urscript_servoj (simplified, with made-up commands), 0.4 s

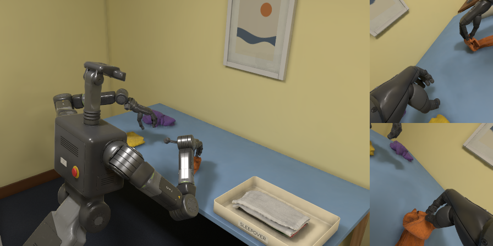R joints 44 19 -34 110 -154 72 -164, 560 -42 858, 29 16 -94, 82 47 33, 0, tips 15 36 125, 21 49 125, 8 50 127, -12 47 121, -28 49 109. L joints 86 71 -73 111 82 -50 9, 524 270 922, 15 -9 -98, -83 52 -18, 44, tips 15 -17 124, 21 -76 125, 4 -76 125, -13 -76 122, -28 -79 110. Torso joints 208. Base. Camera -576 -1152 1721, 64 66 -40, 73 -69 3
right: servoj([0.7661, 0.3244, -0.5857, 1.9232, -2.6852, 1.2614, -2.8709])
right: rq_move(255)
right: set_thumb([0.015, 0.036, 0.125])
right: set_index([0.021, 0.049, 0.125])
right: set_middle([0.008, 0.050, 0.127])
right: set_ring([-0.012, 0.047, 0.121])
right: set_little([-0.028, 0.049, 0.109])
left: servoj([1.4924, 1.2444, -1.2757, 1.9345, 1.4320, -0.8709, 0.1521])
left: rq_move(139)
left: set_thumb([0.015, -0.017, 0.124])
left: set_index([0.021, -0.076, 0.125])
left: set_middle([0.004, -0.076, 0.125])
left: set_ring([-0.013, -0.076, 0.122])
left: set_little([-0.028, -0.079, 0.110])
set_torso([0.208])
set_base([0.000, 0.000, 0.0000])

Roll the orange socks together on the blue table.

right: servoj([0.7165, 0.4097, -0.6237, 2.0348, -2.7336, 1.2061, -2.7658])
right: set_thumb([0.019, 0.071, 0.109])
right: set_index([0.018, 0.031, 0.117])
right: set_middle([0.005, 0.038, 0.121])
right: set_little([-0.028, 0.050, 0.109])
left: servoj([1.4917, 1.2442, -1.2761, 1.9334, 1.4321, -0.8701, 0.1513])
left: rq_move(138)
left: set_index([0.021, -0.076, 0.126])
left: set_ring([-0.013, -0.076, 0.121])
left: set_little([-0.028, -0.079, 0.109])
set_base([0.000, 0.000, 0.0001])
